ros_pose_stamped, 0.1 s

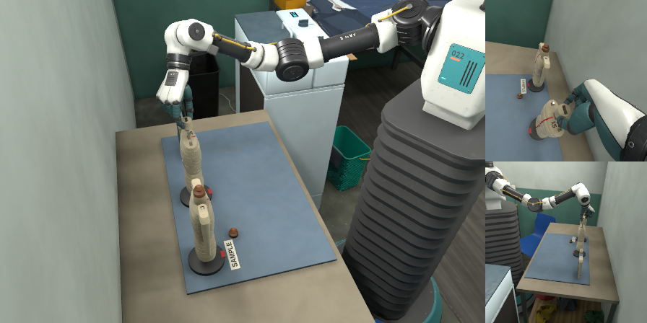R 555 -501 319, -8 17 -98, 93 37 -1, 14, tips 15 26 124, 15 66 125, 7 45 63, -10 43 55, -22 42 51. Base. Camera 1062 234 979, -52 -52 -68, -71 70 0
pose: {position: {x: 0.5546, y: -0.5005, z: 0.3190}, orientation: {x: -0.559, y: -0.824, z: -0.049, w: 0.080}}
gripper: {position: 0.0142}
thumb: {thumb_x: 0.0154, thumb_y: 0.0263, thumb_z: 0.1242}
index: {index_x: 0.0151, index_y: 0.0664, index_z: 0.1254}
middle: {middle_x: 0.0066, middle_y: 0.0447, middle_z: 0.0629}
ring: {ring_x: -0.0099, ring_y: 0.0433, ring_z: 0.0554}
little: {little_x: -0.0218, little_y: 0.0417, little_z: 0.0508}
base: {forward: 0.0000, left: 0.0000, turn_left: 0.000}

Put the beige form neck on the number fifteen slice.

pose: {position: {x: 0.5541, y: -0.5002, z: 0.3129}, orientation: {x: -0.553, y: -0.827, z: -0.045, w: 0.085}}
gripper: {position: 0.0001}
thumb: {thumb_x: 0.0154, thumb_y: 0.0403, thumb_z: 0.1202}
index: {index_x: 0.0170, index_y: 0.0531, index_z: 0.1220}
middle: {middle_x: 0.0066, middle_y: 0.0445, middle_z: 0.0633}
ring: {ring_x: -0.0101, ring_y: 0.0435, ring_z: 0.0552}
little: {little_x: -0.0213, little_y: 0.0412, little_z: 0.0516}
base: {forward: 0.0000, left: 0.0001, turn_left: 0.000}
